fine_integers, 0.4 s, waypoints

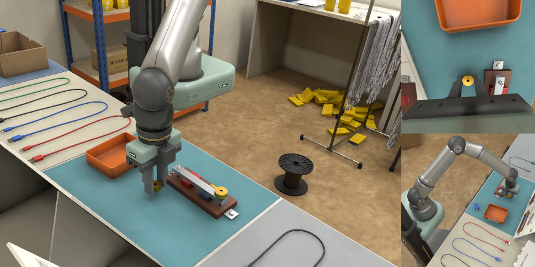R 413 -406 830, 0 1 -100, -8 100 1, 26. Base. Camera 896 -790 1337, -58 62 -52, 71 71 5
41315,-40617,82962,-1316,31354,120,2588,0,0,0

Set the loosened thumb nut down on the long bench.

41288,-40659,81615,-402,31315,47,1775,23,6,0
